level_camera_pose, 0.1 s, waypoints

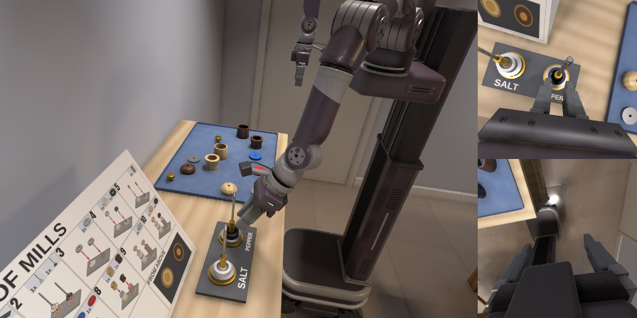R 286 367 1285, 0 100 0, 16 0 99, 94. L 50 507 548, -50 87 3, 7 0 100, 23. Base. Camera 1431, 4 52 85, 100 -8 0
R571592571500600500516500599094 L513627387450587503507500600023 B500500500

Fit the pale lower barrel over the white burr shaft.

R572592571500600500516500599094 L518625396450587503507500600023
